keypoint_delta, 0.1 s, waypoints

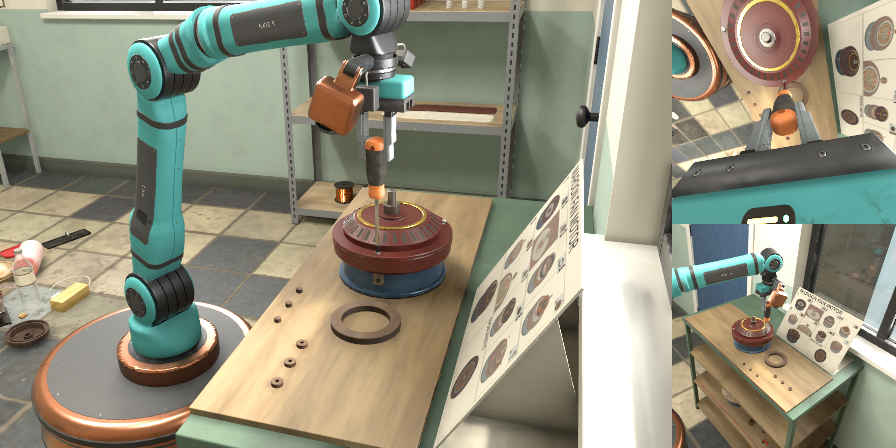R 52 338 1017, 0 100 0, 91 0 -42, 31. Base. Camera 620, -1 41 91, 100 4 0

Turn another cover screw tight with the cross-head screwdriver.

R500498499528501486473501515 B500500500
